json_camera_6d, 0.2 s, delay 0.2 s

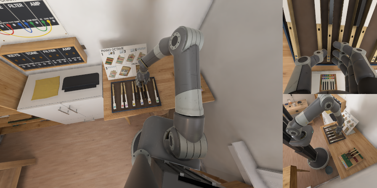R 10 -106 1025, -5 44 90, -99 12 -11, 16, tips 0 -20 176, 30 18 178, 0 19 178, -30 19 178. Base. Camera 918, 0 -44 -90
{"arm": {"position": [0.010, -0.106, 1.025], "rotation": [0.157, 0.889, -0.430, -0.986, 0.119, -0.115], "gripper": 0.016, "thumb": [0.000, -0.020, 0.176], "index": [0.030, 0.018, 0.178], "middle": [0.000, 0.019, 0.178], "ring": [-0.030, 0.019, 0.178]}, "base": [0.000, 0.000, 0.000]}

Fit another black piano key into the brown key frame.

{"arm": {"position": [0.017, -0.108, 1.026], "rotation": [0.158, 0.889, -0.429, -0.986, 0.119, -0.115], "gripper": 0.016, "thumb": [0.000, -0.021, 0.176], "index": [0.030, 0.018, 0.178], "middle": [0.000, 0.019, 0.178], "ring": [-0.030, 0.019, 0.178]}, "base": [0.000, 0.000, -0.001]}
